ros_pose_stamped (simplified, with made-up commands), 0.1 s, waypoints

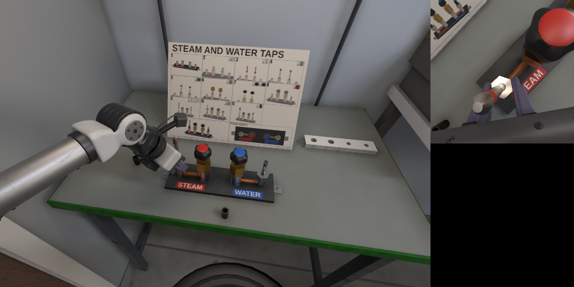R 588 163 67, 36 -25 -90, -56 -83 0, 28. Base. Head 8 46. Camera 250 12 514, 69 10 -72, 15 -99 0
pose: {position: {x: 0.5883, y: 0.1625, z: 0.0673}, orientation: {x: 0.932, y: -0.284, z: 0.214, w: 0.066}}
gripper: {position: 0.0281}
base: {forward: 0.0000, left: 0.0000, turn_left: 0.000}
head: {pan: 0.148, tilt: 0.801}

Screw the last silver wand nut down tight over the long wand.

pose: {position: {x: 0.5880, y: 0.1621, z: 0.0673}, orientation: {x: 0.911, y: -0.345, z: 0.210, w: 0.080}}
gripper: {position: 0.0182}
base: {forward: 0.0000, left: 0.0001, turn_left: 0.000}
head: {pan: 0.144, tilt: 0.801}
